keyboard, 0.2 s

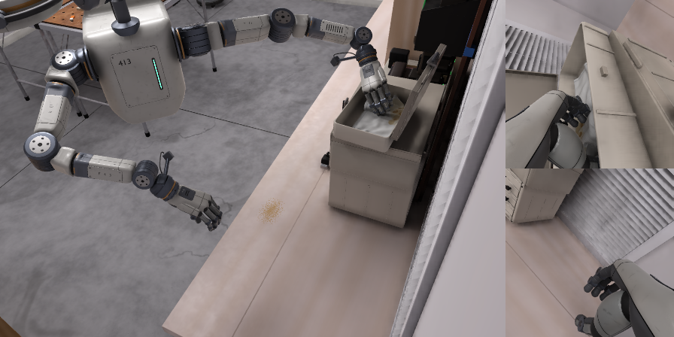R -211 909 754, 13 99 -4, 97 -14 -18, 36, tips 15 21 125, 21 72 125, 4 72 125, -13 73 122, -28 75 109. L 341 819 1112, 47 86 -19, 25 7 96, 58, tips 15 -10 124, 21 -83 125, 4 -84 125, -13 -84 121, -27 -85 110. Camera 1207, -6 69 72, 100 9 0

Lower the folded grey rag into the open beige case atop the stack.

R> x1 L> d1 f1 w3 z2
